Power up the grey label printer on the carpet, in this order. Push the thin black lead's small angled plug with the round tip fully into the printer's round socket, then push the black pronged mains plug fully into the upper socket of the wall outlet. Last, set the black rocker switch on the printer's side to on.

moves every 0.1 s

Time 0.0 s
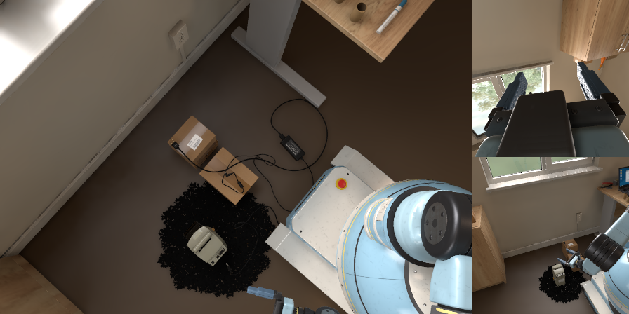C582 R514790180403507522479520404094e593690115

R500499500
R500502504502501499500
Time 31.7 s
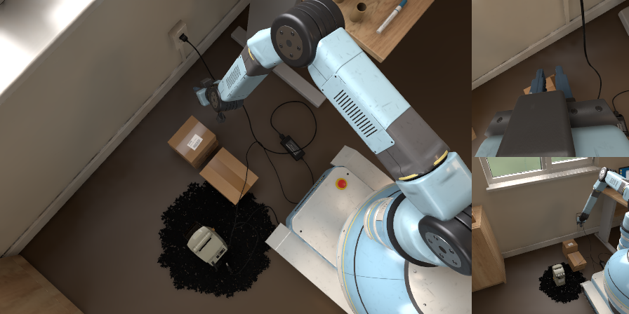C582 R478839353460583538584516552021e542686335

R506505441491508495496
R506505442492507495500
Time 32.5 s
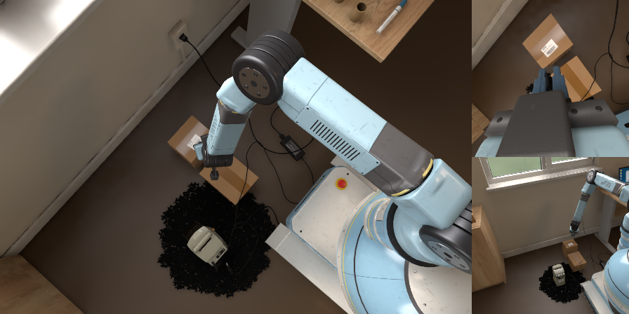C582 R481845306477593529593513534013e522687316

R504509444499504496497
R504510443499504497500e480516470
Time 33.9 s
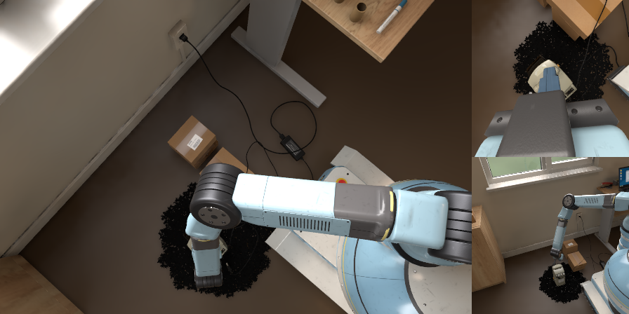C582 R482867222492589546598499520000e499720252

R499522451509501502500
R500525452510500502500
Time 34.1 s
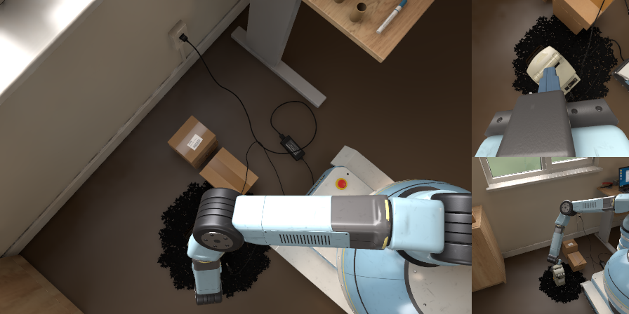C582 R482872212491585552598499518000e500727239

R500528455510500503500
R499534459508500503500
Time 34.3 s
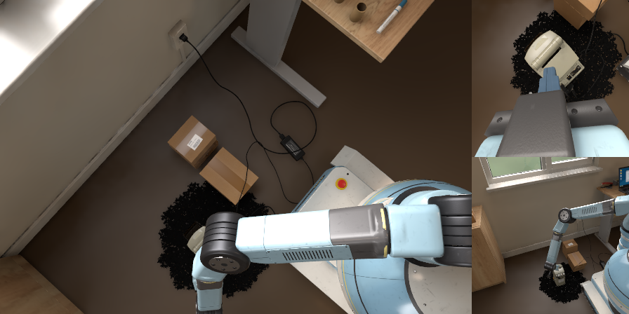C582 R482878202490581558598499518000e504736225

R499538465506500502500
R500537474504499502500e532543457
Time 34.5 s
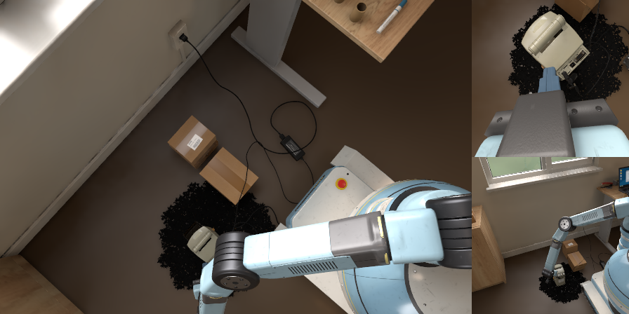C582 R482886195490578562598499518000e510747214

R499530482e529533466
R498517491e517519481
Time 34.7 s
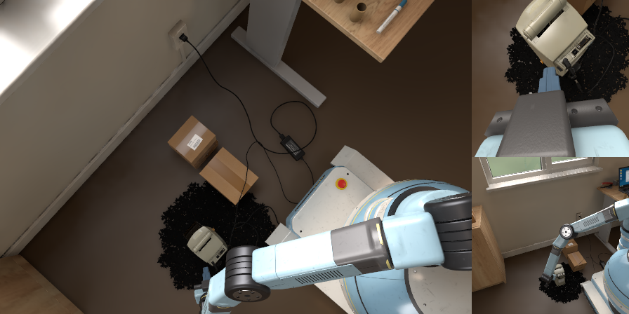C582 R482893191489576563598499518000e516755206

R499506497
hold
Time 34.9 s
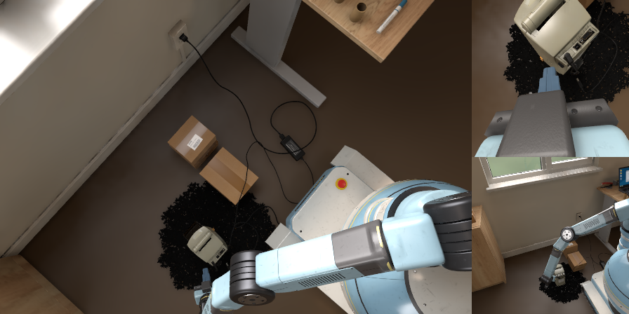C582 R481895190488576563598500518000e518756205

hold
R501502501
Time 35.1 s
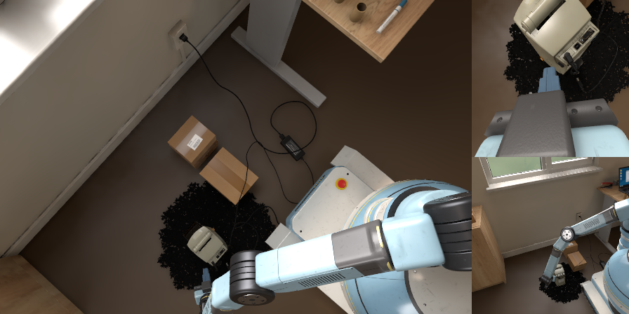C582 R481895190488577563598500519000e518756205

R502505502e505504494
R503508502e507504487
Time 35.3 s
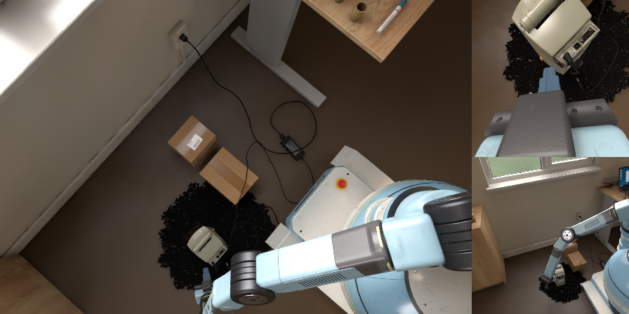C582 R482897190488577563598500519000e519757204

R503508502e508503483
R503509502e509503481
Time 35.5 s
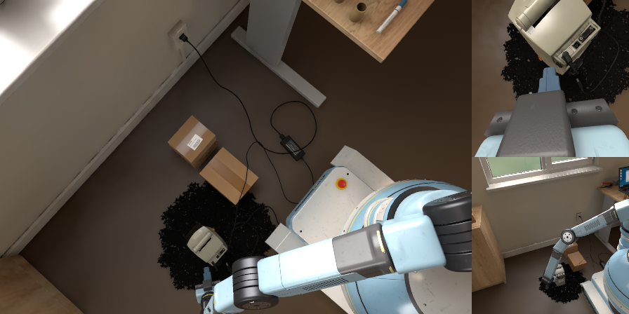C582 R482899191488577563598500519000e520757200

R503508502e510502480
R502505502e508502485
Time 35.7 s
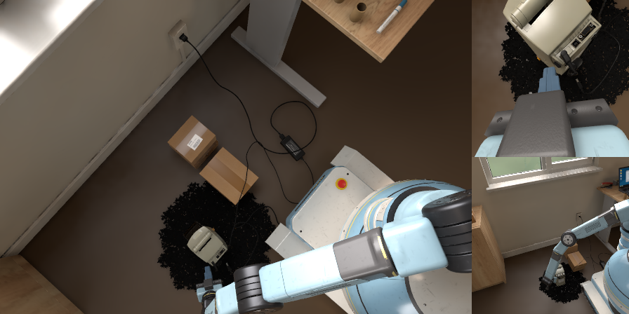C582 R483901191488577563598500519000e522758196

R501502501e504501492
R502500502
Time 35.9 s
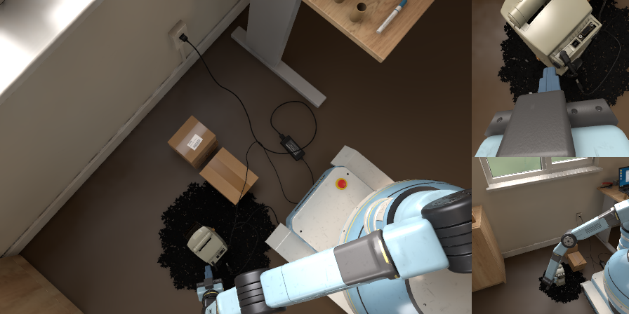C582 R483902192488577563598500519000e523758194

R503499502
R503499503
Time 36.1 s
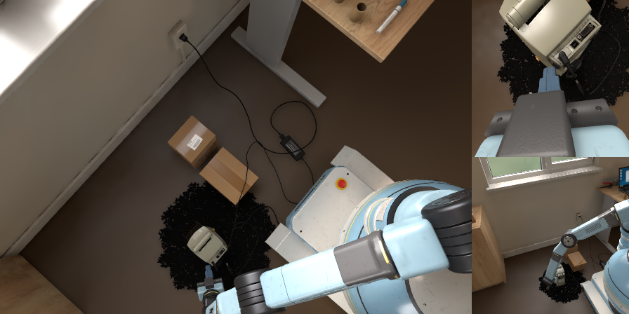C582 R484902192488577563598500519000e523757194

hold
R501499502
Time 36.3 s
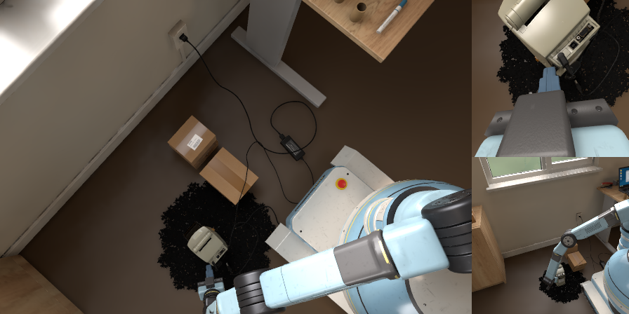C582 R484902192488577563598500519000e522757194

hold
hold
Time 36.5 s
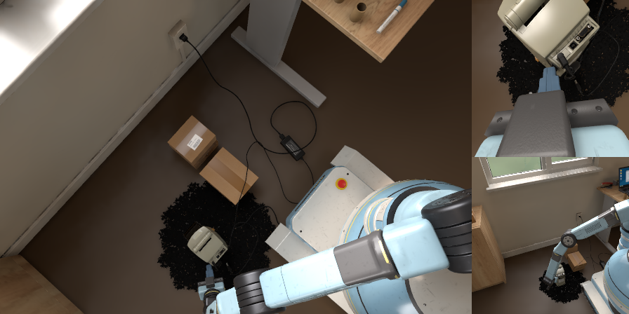C582 R484902192488577563598500519000e522757195

R497497497
R494492493
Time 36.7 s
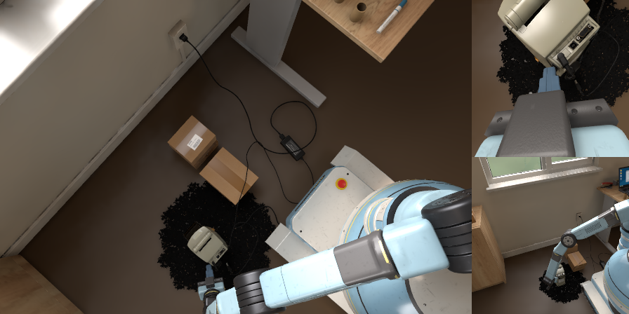C582 R484902192488577563598500519000e522757194

R492481490
R491471489500500500529
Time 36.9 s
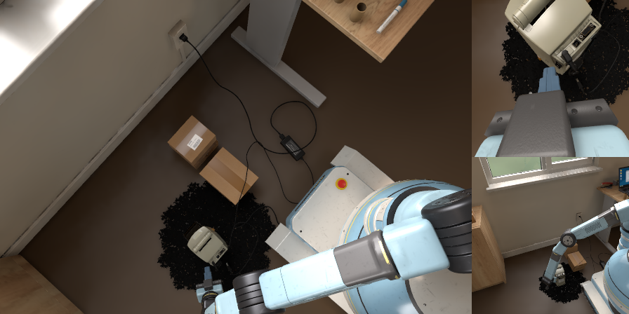C582 R482898190488577563598500519000e521755194

R491466487
R493465484500501500540
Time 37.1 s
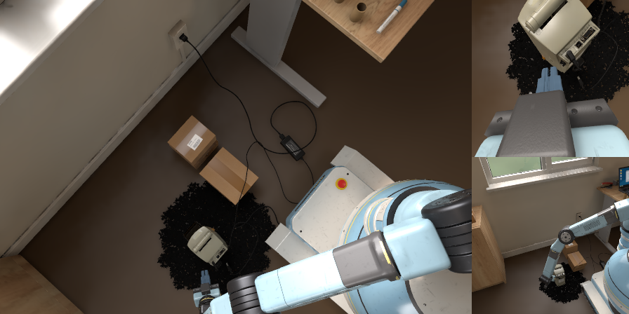C582 R480892187488577563598500519008e517748193

R493466482501501500540
R494469482501500500540
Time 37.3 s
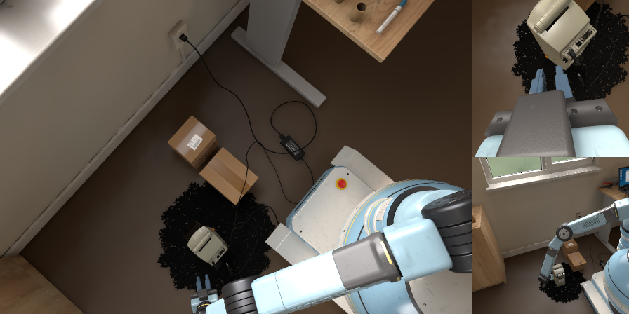C582 R479886185488577563598500518021e515742191

R496475485500500500540
R497482489500500500540
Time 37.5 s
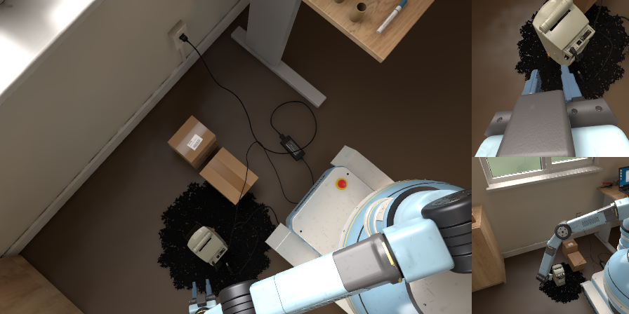C582 R478879180488577563598501519044e513737190

R498490494500500499540
R500496498500500499540
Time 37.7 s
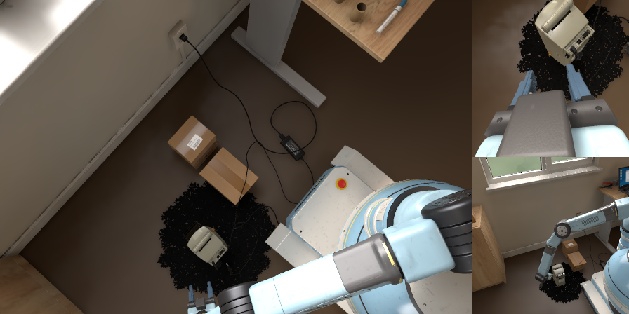C582 R477877179488577563598500519062e513735189

R500499500500500500532
R500499500
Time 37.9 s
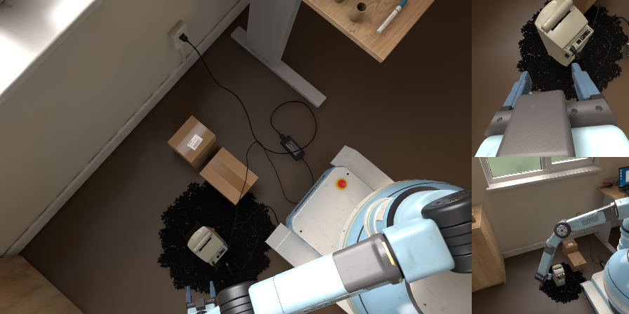C582 R477877179488577563598500519080e513735190

hold
hold
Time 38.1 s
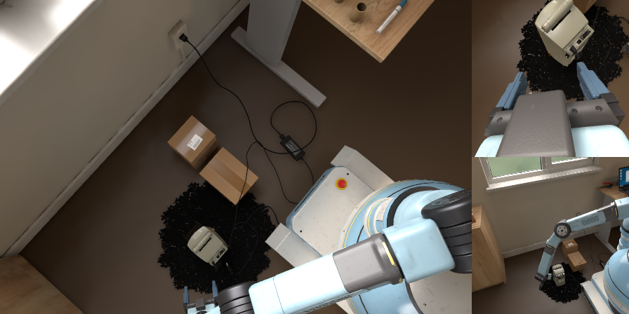C582 R477877179488577563598500519094e513735190

hold
hold
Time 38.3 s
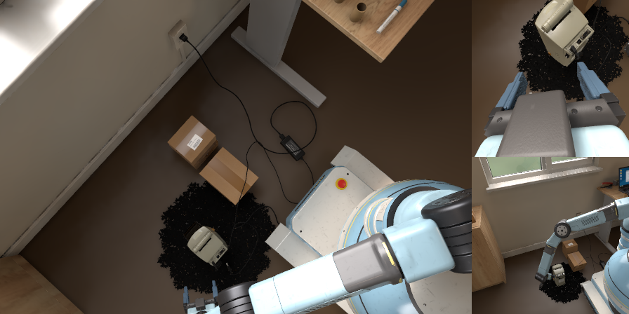C582 R477877179488577563598500519094e513735190

hold
hold
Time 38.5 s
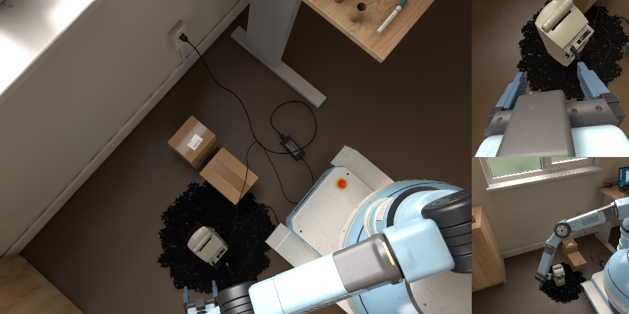C582 R477877179488577563598500519094e513735190

hold
hold
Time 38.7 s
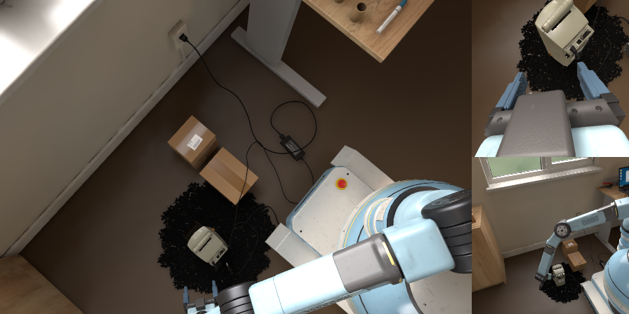C582 R477877179488577563598500519094e513735190

hold
hold
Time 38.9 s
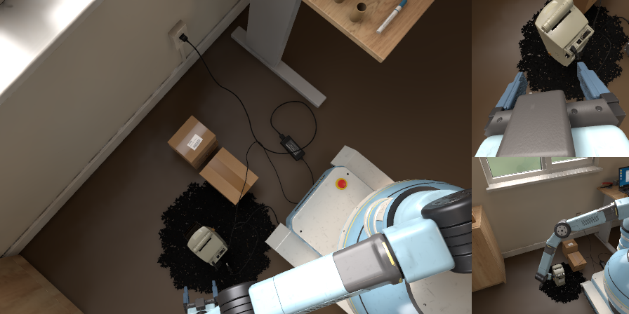C582 R477877179488577563598500519094e513735190

done
